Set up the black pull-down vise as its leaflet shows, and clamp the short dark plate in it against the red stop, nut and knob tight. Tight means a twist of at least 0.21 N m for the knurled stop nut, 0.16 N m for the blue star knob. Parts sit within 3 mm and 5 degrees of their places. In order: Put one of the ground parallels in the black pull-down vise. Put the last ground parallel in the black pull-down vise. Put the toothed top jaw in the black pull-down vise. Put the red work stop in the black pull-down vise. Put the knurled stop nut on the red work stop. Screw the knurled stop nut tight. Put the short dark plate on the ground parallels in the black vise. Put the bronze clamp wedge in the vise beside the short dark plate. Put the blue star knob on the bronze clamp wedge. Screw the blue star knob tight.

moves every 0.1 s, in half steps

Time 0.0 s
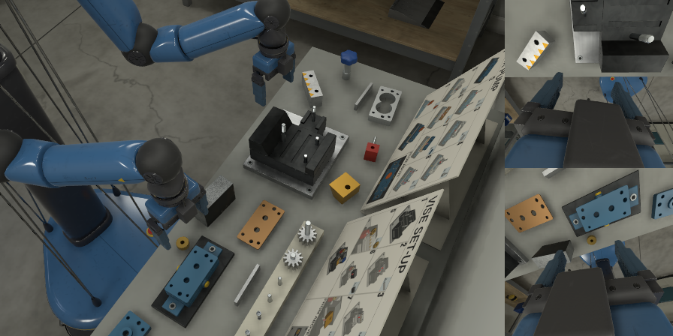C556 R451716361500600500433500426094e373669375 L500716455500600500433500426094e424681462

hold
R500494500 L500494500
R500480500e500482500 L500480500e500482500
R500462500e500464500 L500462500e500464500
R500452500e500456500 L500452500e500456500
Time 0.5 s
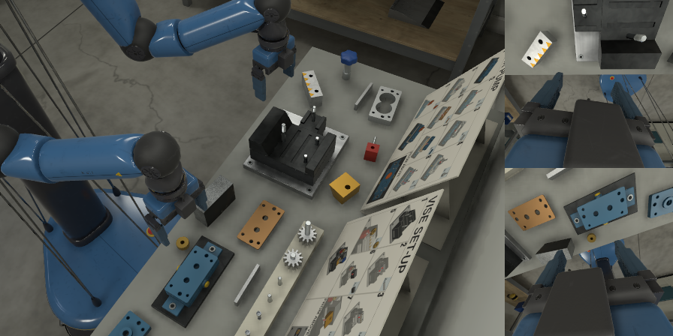C556 R451710361500600500433500426094e373665375 L500710455500600500433500426094e424677462

R498452502e500458500 L498454500e500458500
R498458500e500460500 L498458500e500460500
R500474500e498464500 L500472500e496464500
L500490500
hold
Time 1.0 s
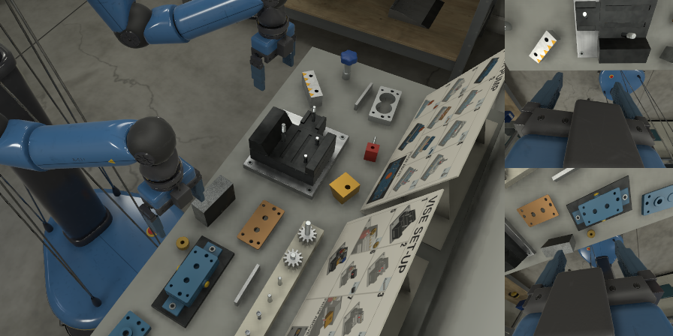C556 R451703361500600500433500426094e373655375 L499703455500600500433500426094e424667462

hold
hold
hold
B501501500
B505507501
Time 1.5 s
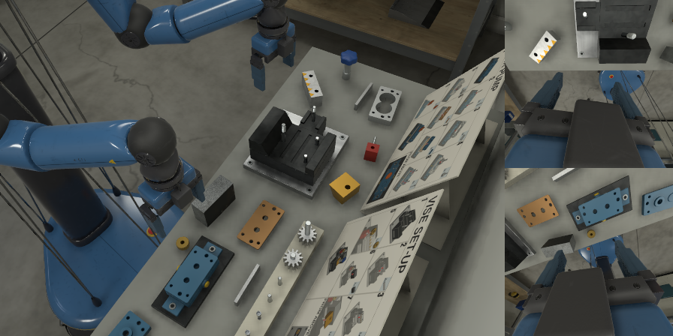C556 R451703361500600500433500426094e373656375 L500703455500600500433500426094e424667462

R500498500 B511517503
B517528504
B523536506
B527543507
B530547507
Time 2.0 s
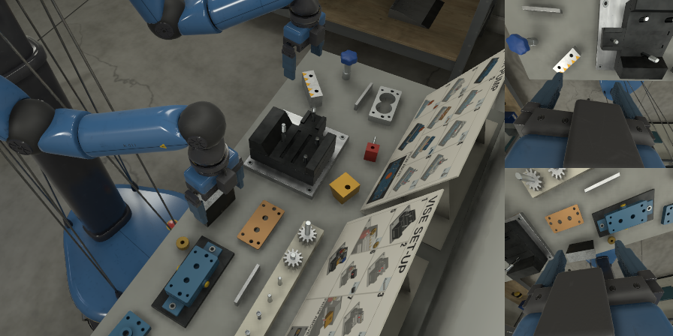C556 R470703368500600500434500425094e393656381 L517703462500600500434500425094e442668468

B531549507
B530547508
B528544507
B525538506
B520531505
